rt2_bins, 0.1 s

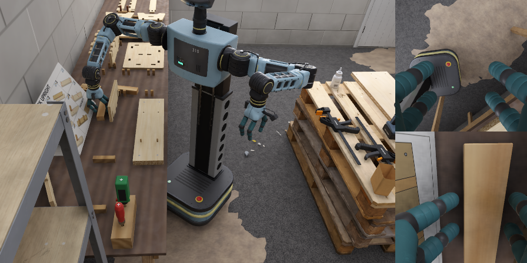R 359 -435 32, 0 -1 -100, -65 76 0, 49, tips 19 -10 131, 19 56 131, -19 56 131, -19 -10 131. L 289 434 280, 0 0 -100, 99 -14 0, 54, tips 19 35 131, 19 -35 131, -19 -35 131, -19 35 131. Base. Camera 1245 798 1105, -64 -42 -65, -58 82 5

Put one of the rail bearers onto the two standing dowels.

0 128 128 128 128 128 128 143 128 128 128 128 128 128 128 128 128 128 128 128 128 128 128 128 128 128 130 128 128 128 128 128 128 128 128 128 128 128 128 128 128 128
